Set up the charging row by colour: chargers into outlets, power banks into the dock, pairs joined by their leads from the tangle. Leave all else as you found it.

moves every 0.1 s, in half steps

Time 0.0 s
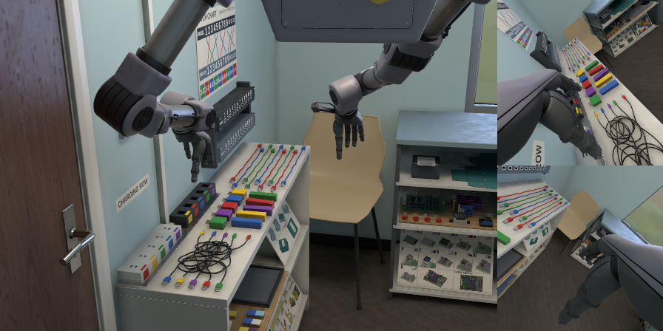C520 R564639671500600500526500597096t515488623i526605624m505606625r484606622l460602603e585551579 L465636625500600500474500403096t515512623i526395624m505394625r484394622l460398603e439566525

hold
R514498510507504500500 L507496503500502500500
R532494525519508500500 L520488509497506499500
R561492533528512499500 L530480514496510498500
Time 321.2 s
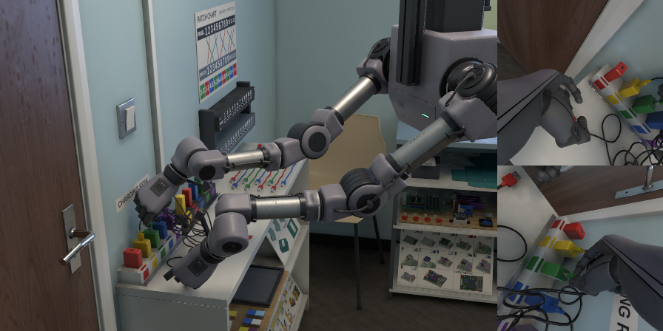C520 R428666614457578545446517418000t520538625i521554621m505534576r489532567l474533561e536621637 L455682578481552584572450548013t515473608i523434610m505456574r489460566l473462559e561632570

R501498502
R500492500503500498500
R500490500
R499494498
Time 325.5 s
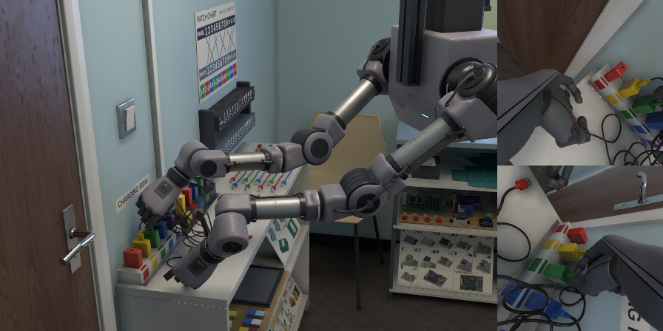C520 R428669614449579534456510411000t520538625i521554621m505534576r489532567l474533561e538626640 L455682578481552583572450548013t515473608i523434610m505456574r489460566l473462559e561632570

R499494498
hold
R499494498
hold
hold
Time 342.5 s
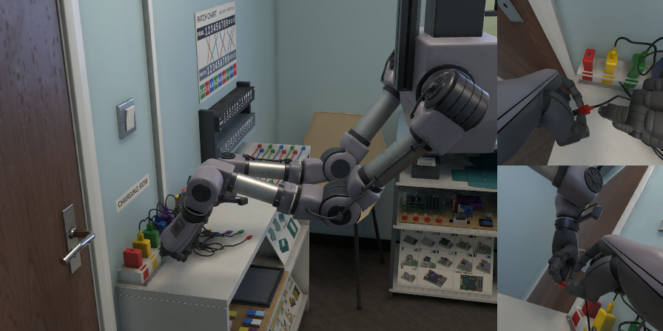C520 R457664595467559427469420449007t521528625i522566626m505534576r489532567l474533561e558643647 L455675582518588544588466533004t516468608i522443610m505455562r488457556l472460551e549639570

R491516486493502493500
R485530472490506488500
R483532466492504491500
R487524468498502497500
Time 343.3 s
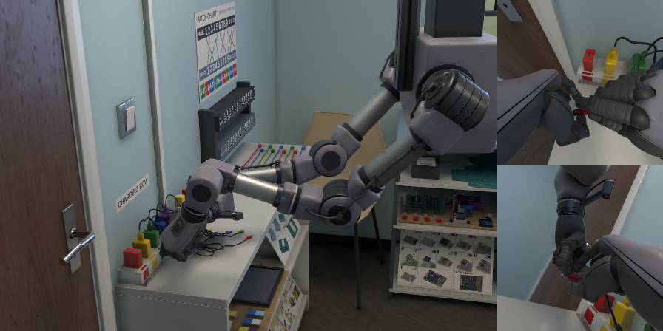C520 R453671586468557425463419454007t521528625i522566626m505534576r489532567l474533561e550636646 L455675582518588544588466533004t516468608i522443610m505455562r488457556l472460551e549639570

hold
hold
hold
Rt499506500i499493500
Rt500514499i498477491
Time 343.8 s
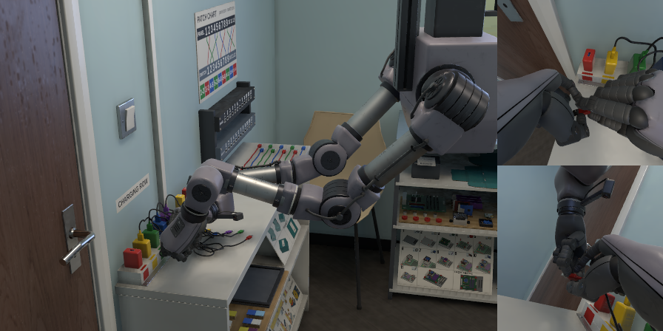C520 R453671586468558425462419454001t521531625i522562625m505534576r489532567l474533561e550636646 L455675582518588544588466533004t516468608i522443610m505455562r488457556l472460551e549639570

Ri498478491 Lt500493497
Ri499483491
R500500500t501515497i498479487
Rt501522494i498479487
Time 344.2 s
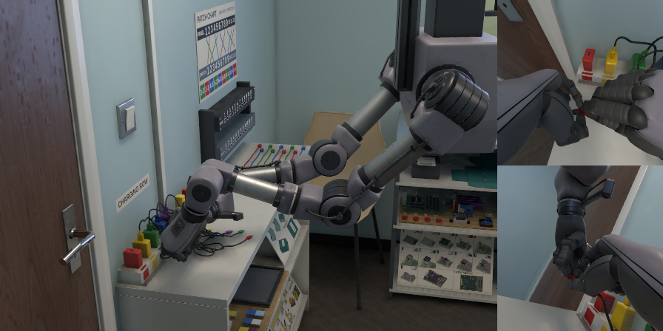C520 R453671586468558425463419454000t521533626i521550621m505534576r489532567l474533561e550636646 L455675582518588544588466533004t515468608i522443610m505455562r488457556l472460551e549639571

Rt502529489i498479486
Rt502536484
Rt503539480
Rt503540478
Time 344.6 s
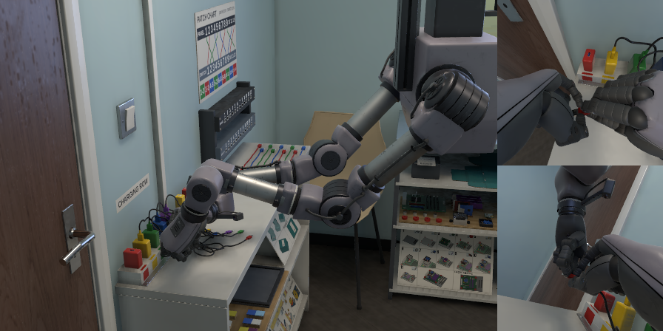C520 R453671586469558425462419454000t520537625i521553621m505534576r489532567l474533561e550636646 L455675582518588544588466533004t515468608i522443610m505455562r488457556l472460551e548639570

hold
hold
hold
Lt501495498i499506496
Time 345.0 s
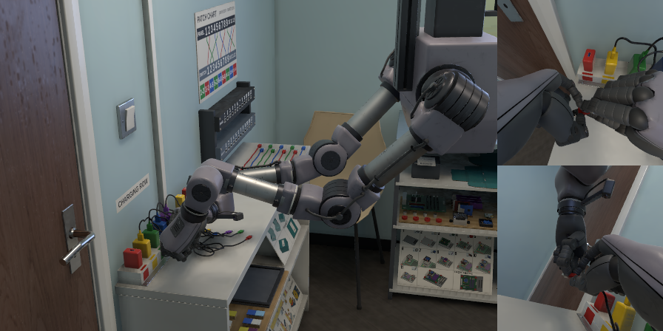C520 R453671586469558425462419454000t519539625i521555622m505534576r489532567l474533561e550637646 L455675582518588544588466533004t515468608i522443610m505455562r488457556l472460551e548639570

Lt501498500i500502499
Lt500501500i500500501
Li500499500
Lt500501500
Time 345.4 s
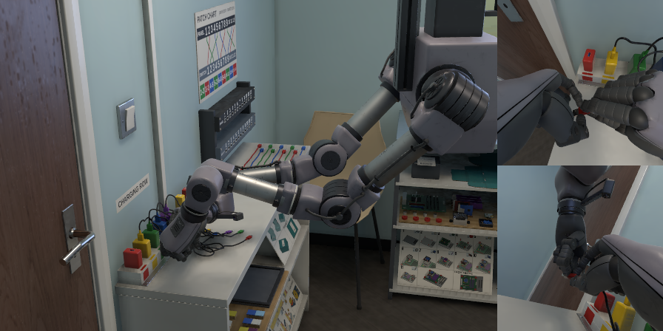C520 R453671586468558425462419454000t519539625i521555622m505534576r489532567l474533561e550636646 L455675582518588544588466533006t515469608i522441610m505455562r488457556l472460551e548639570

Lt500501499i500499499
Lt500503500i500498500
Lt500506500i501492500m500501503r500501502l500501502
Lt500504500i501492499m500501507r500502506l500501504
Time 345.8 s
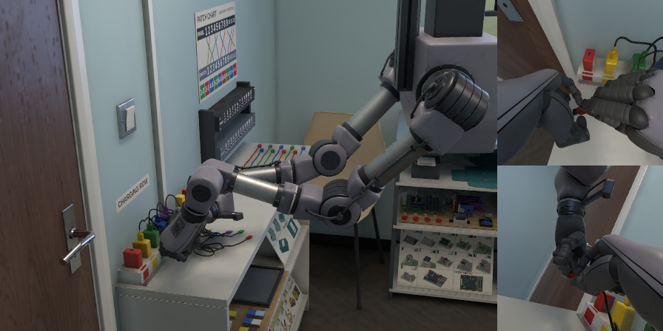C520 R453671586468558425463419454000t518539624i521555622m505534576r489532567l474533561e550636646 L455675582518588544588466533012t515473608i522436610m505456564r488458557l472461552e549639570

L500500500t500501500i500496499m500501509r500503507l500501504
Lr500502506l500501505
Lm500500505r500501504l500501504
Ll500501503
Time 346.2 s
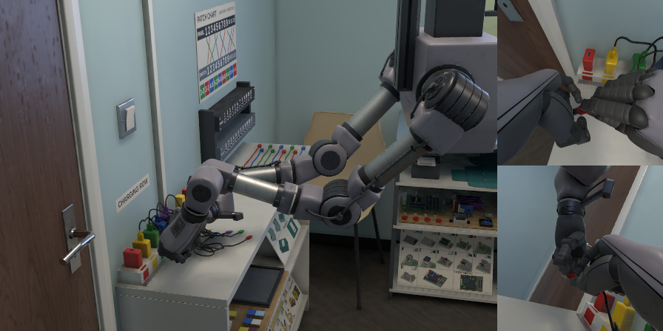C520 R453671586468558425462419454000t518539624i521555622m505534576r489532567l474533561e550636646 L455675582518588544588466533013t515473608i523434609m505457572r489460564l473462558e549639570

L500498496
L502498492r500500501
L505494482l500500501
L506490472
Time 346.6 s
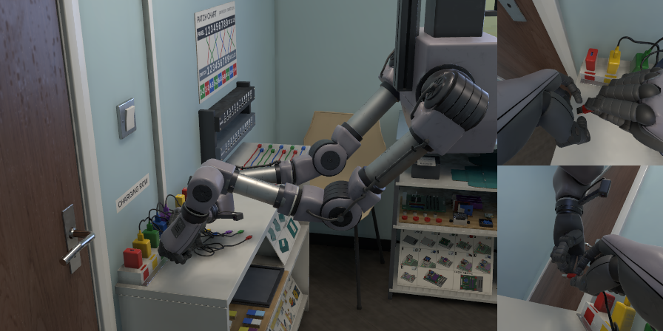C520 R453671586468558425462419454000t518539624i521555622m505534576r489532567l474533561e550636646 L456674580518588544588466533013t515473608i523434609m505457574r489460566l473462559e549639569

L506480461
L506474454
L505480466
hold
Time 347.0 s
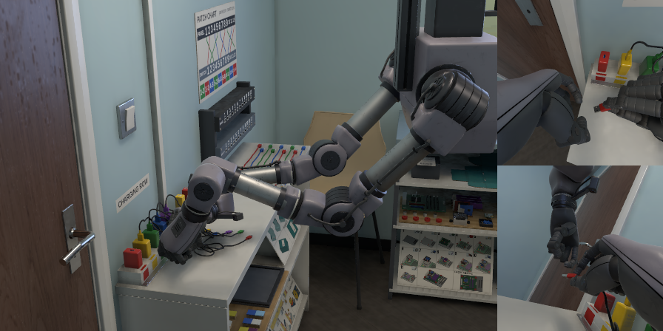C520 R453671586468558425463419454000t518539624i521555622m505534576r489532567l474533561e550636646 L457670572518588544588466533013t515473608i523434609m505457574r489460566l473462560e549641564

L500500500
hold
hold
R498504504506498499500 L503482519512498500500
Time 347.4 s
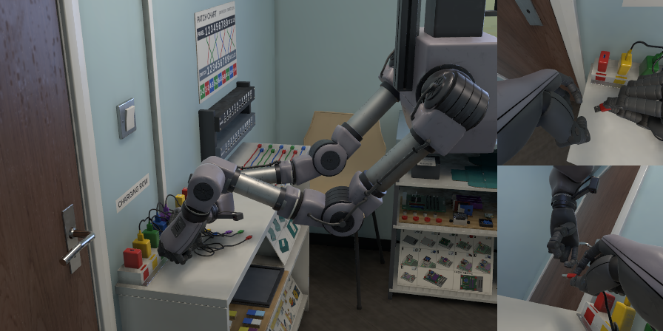C520 R453671586469558425462420454000t518539624i521555622m505534576r489532567l474533561e550636646 L457670573518588545588466533013t515473608i523434609m505457574r489460566l473462560e549641564

R493508511513498499500 L508464542523498500500
R488512519522500498500 L511448562532500499500
R486514523525500498500 L514438571538502497500
R488514522525498498500 L515432576541502498500
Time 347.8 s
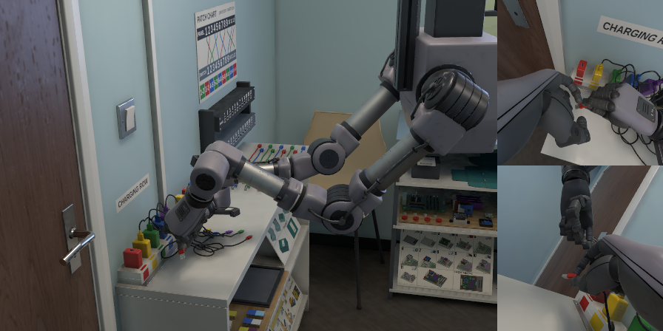C520 R452674590470568433462427443000t518539624i521555622m505534576r489532567l474533561e549635645 L459659585518577562588459525013t515473608i523434609m505457574r489460566l473462560e549640566

R488512522524498497500 L517430576541502498500
R490510518521500496500 L517432576539502499500
R492508514518500498500 L518432574539504499500
R495504508 L517442560534504498500
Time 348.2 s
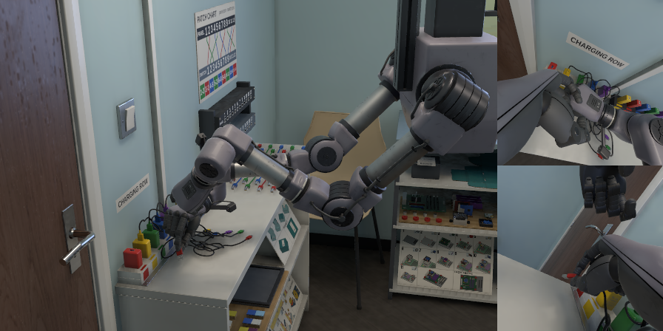C520 R449677595472578444461438432000t518539624i521555622m505534576r489532567l474533561e547633645 L463642603520553582588453509013t515473608i523434609m505457574r489460566l473462560e550640570

R498500504504500500500 L515452547528502496500
L510474527
L503492508506500499500
hold
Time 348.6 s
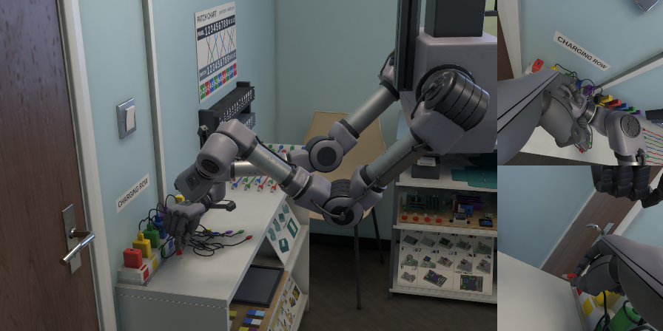C520 R449677595472579445461438431000t518540624i521555622m505534576r489532567l474533561e547633645 L465637608521545587587451504013t515473608i523434609m505457574r489460566l473462560e550640572

L499500498
hold
R500500507500502500500 B500501502
R501500516 B501502505
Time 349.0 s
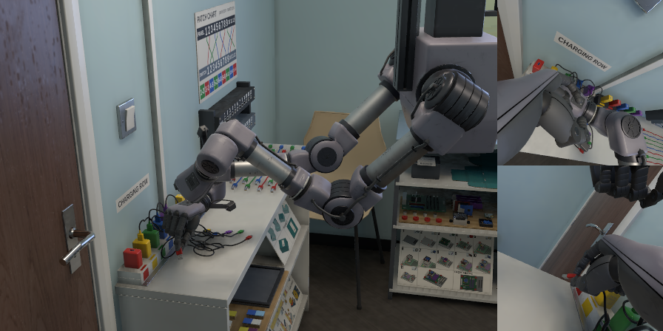C520 R449677595472579445461438432000t518540624i521555622m505534576r489532567l474533561e548634645 L465637608521545587587451504013t515473608i523434609m505457574r489460566l473462560e550640572

R503500527500504500500 B502504508
R505500537500504500500 B502506511
R506502548500506500500 B502508514
R509502556500506500500 B503510517
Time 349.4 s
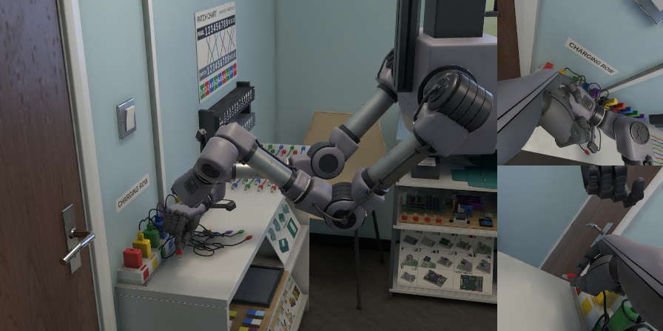C520 R449677596472579445461438432000t518540624i521555622m505534576r489532567l474533561e549638643 L464637601518545588587451507013t515473608i523434609m505457574r489460566l473462560e551640568

R509502560500508500500 B504511519
R508500568500508500500 B504512521
R509500575500508500500 B504512523
R511500574500508500500 B504512523
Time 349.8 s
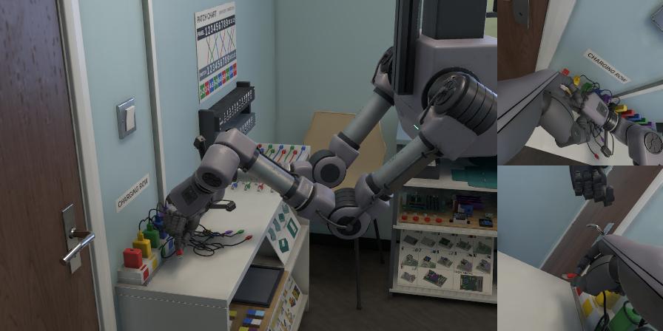C520 R449677595472579445461439431000t518540624i521555622m505534576r489532567l474533561e550643642 L462637585512545589586451513013t515473608i523434609m505457574r489460566l473462560e551640559

R510500576498508501500 B504513523
R508500573498508501500 B504513522
R509500570500508500500 B504512522
R509500563500508500500 B503511520
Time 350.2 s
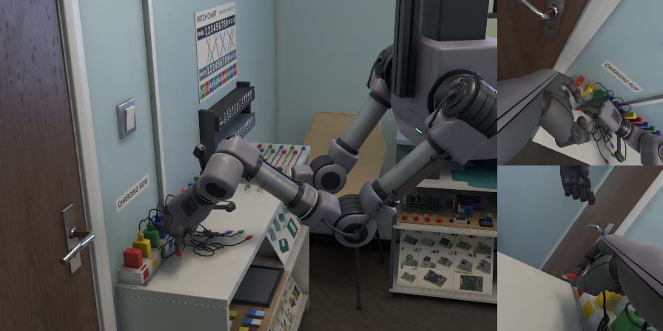C520 R449677594472579445462438431000t518540624i521555622m505534576r489532567l474533561e550648642 L462637569507545589585451518013t515473608i523434609m505457574r489460566l473462560e552640549

R506500558500506500500 B503510518
R507502552500506500500 B503508516
R505500542500506500500 B502507513
R503500531 B501505509
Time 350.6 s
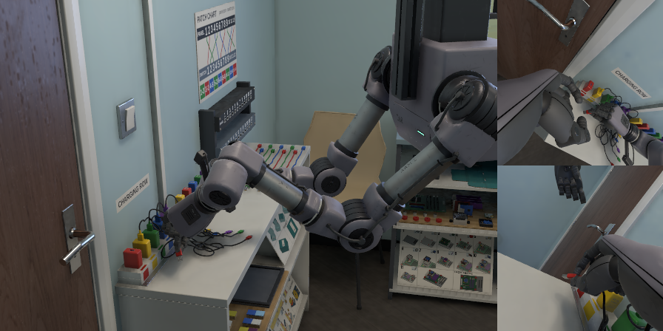C520 R449677594472579445462438431000t518540624i521555622m505534576r489532567l474533561e550650643 L462637560503545589584451522013t515473608i523434609m505457574r489460566l473462560e553640543

R504500521 B501504506
R502500511 B501502503
hold
hold
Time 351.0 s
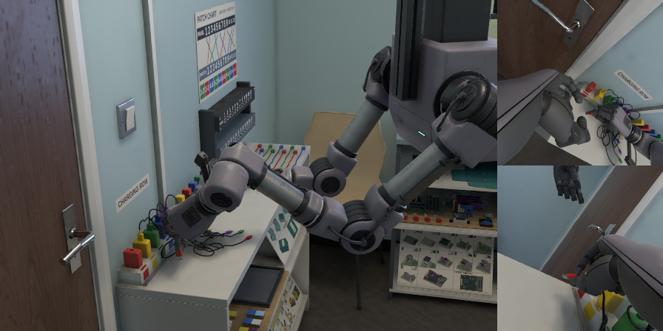C520 R449677593472579445462438431000t518540624i521555622m505534576r489532567l474533561e550650644 L462637558502545589584451523013t515473608i523434609m505457574r489460566l473462560e554640541

hold
hold
hold
R499492487508498502500 L492510510507500500500
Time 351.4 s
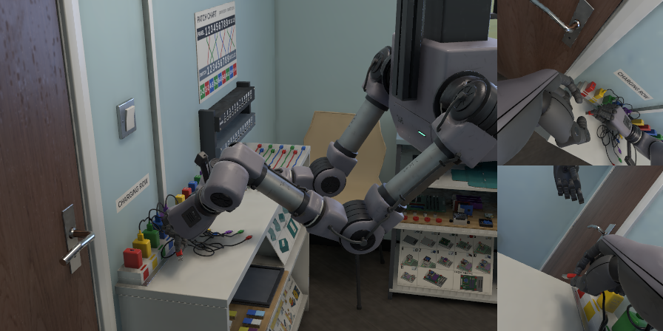C520 R449677593472579445462439431000t518540624i521555622m505534576r489532567l474533561e550650644 L462637558502544590584451523013t515473608i523434609m505457574r489460566l473462560e554640541

R498482475518496503500 L486522518514498500500
R496468467527498505500 L482530523519498500500
R493460467532502506500 L478532525522496498500
R487454475535508504500 L476536529525496498500
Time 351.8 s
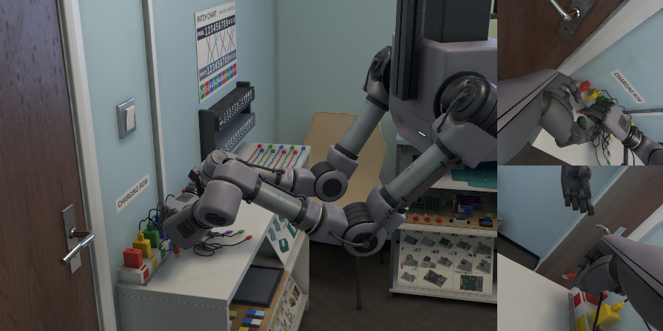C520 R449671588470586459465450421000t518540624i521555622m505534576r489532567l474533561e549649634 L459642563501533594584448517013t515473608i523434609m505457574r489460566l473462560e555641541

R479454485535514504500 L477538531527496497500
R470458493534516502500 L477538531528496499500
R463464497533518503500 L480538532527494497500
R453472501533520503500 L479538530527494497500
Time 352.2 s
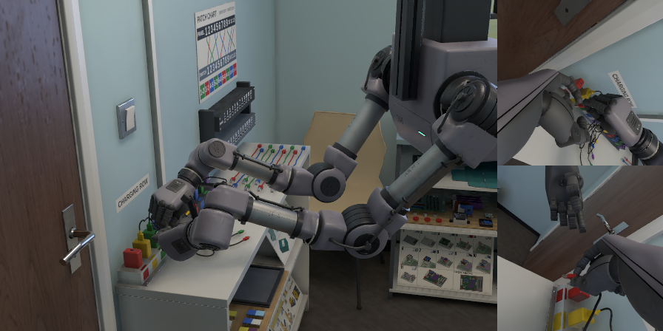C520 R441662587465593487455471415000t518540624i521555622m505534576r489532567l474533561e545645620 L453650570498511599582443508013t515473608i523434609m505457574r489460566l473462560e556641540

R443480500534520502500 L478538533527496497500
R435488498534514502500 L478536528525494498500
R431494496535510504500 L478536528525492498500
R439498496536508505500 L481536522524492497500
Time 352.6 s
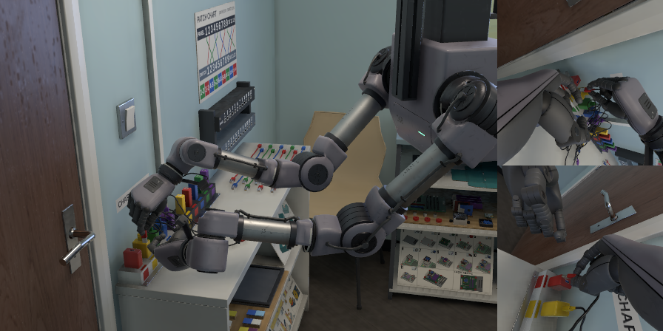C520 R428660588463592514447492416000t518540624i521555622m505534576r489532567l474533561e536634611 L448657577494492600581442500013t515473608i523434609m505457574r489460566l473462560e554640539

R449502494533504508500 L485534517521492496500
R464512495525500506500 L488530510516492495500
R480524498514500503500 L489522509511492495500
R491520501507500503500 L494514506508494497500
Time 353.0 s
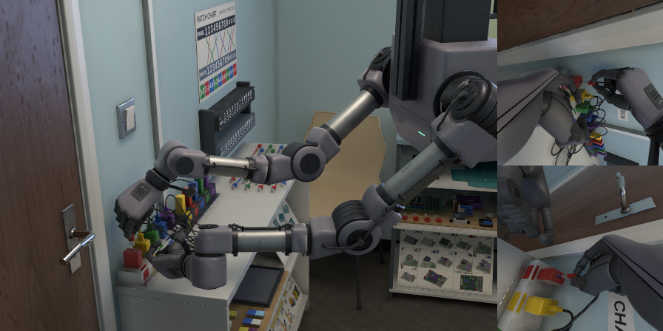C520 R421663588461588528446503416000t518540624i521555622m505534576r489532567l474533561e530625608 L445663579489481598579439498013t515473608i523434609m505457574r489460566l473462560e552638538

R497510499
hold
hold
hold
hold
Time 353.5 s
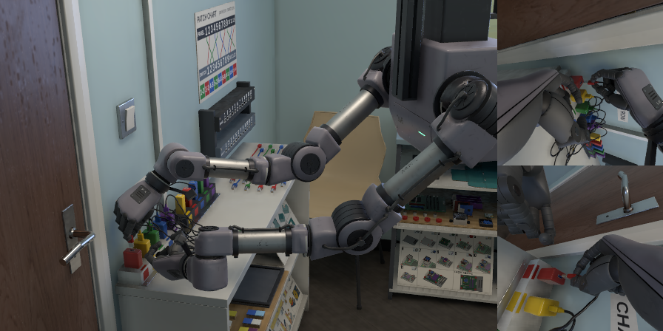C520 R421663587460587529446503416000t518540624i521555622m505534576r489532567l474533561e530625608 L445663579488480597579439498013t515473608i523434609m505457574r489460566l473462560e552638538

R501500502
R499500503
hold
hold
hold
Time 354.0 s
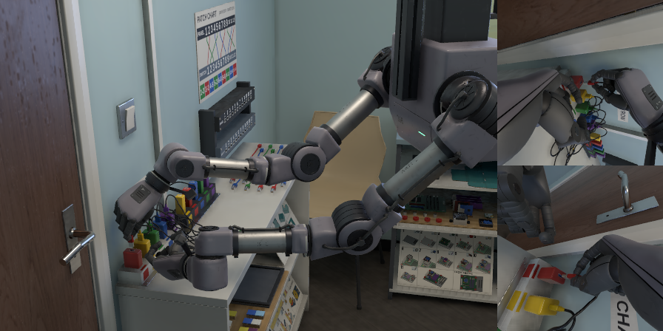C520 R421663588460587529446503416000t518540624i521555622m505534576r489532567l474533561e530625608 L445663579488481597579439498013t515473608i523434609m505457574r489460566l473462560e552638538

R502506499499504503500
R503512498499506503500
R505512497499504503500
hold
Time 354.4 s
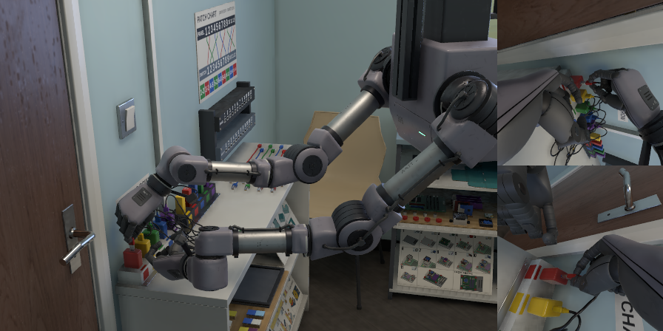C520 R422665587459587529444502417000t518540624i521555622m505534576r489532567l474533561e531627607 L445663579488481597579439498013t515473608i523434609m505457574r489460566l473462560e552638538

hold
R498498501
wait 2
R500502500
R498504501500498500500
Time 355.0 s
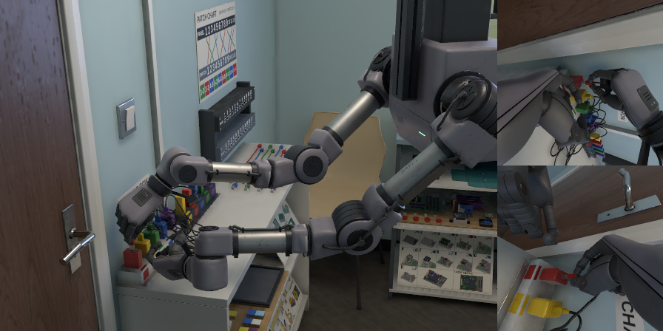C520 R422665587459586529444501417000t518540624i521555622m505534576r489532567l474533561e531627607 L445663579488481597579439498013t515473608i523434609m505457574r489460566l473462560e552638538

R498506501
hold
R500504500498500501500
R503506501
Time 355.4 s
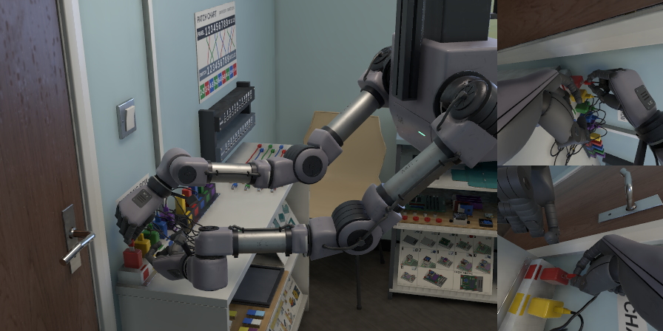C520 R421666587459586529445501417000t518540624i521555622m505534576r489532567l474533561e531627608 L445663579488481597579439498013t515473608i523434609m505457574r489460566l473462560e552638538

R503508501
R500508500
hold
hold
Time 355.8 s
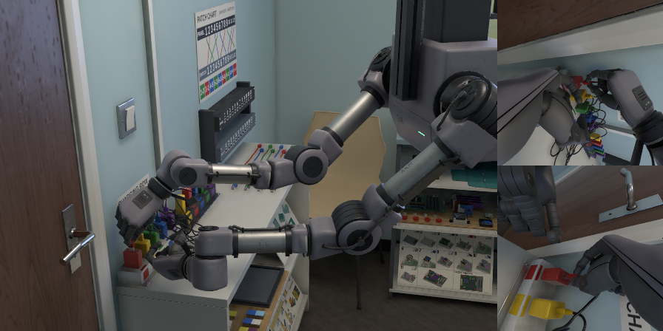C520 R421667587458586528445500417000t517540624i521555622m505534576r489532567l474533561e531627608 L445663579488481597580439498013t515473608i523434609m505457574r489460566l473462560e552638538

R503504501500500500500
hold
hold
R504510502496500500500
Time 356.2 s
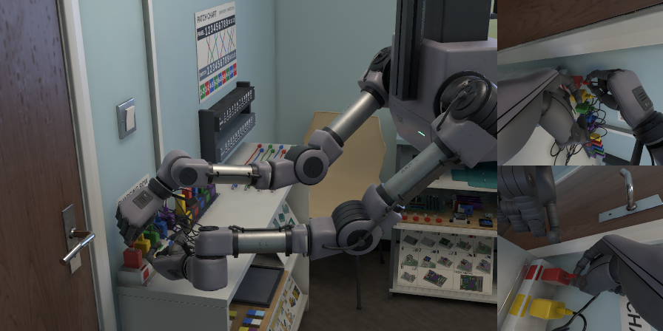C520 R421667587458586528445500417000t517540624i521555622m505534576r489532567l474533561e532628608 L445663579488481597579439498013t515473608i523434609m505457574r489460566l473462560e552638538

R505514504492500503500
R505518504492500503500
R506520501494500501500
R506522501
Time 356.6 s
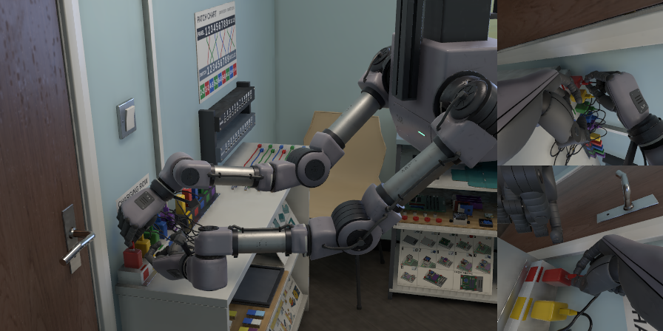C520 R421668588456587523444494417000t516540624i521555622m505534576r489532567l474533561e533630609 L445663579488481597580439498013t515473608i523434609m505457574r489460566l473462560e552638538

R507526503
R507530503 L503500501
R506528501
hold
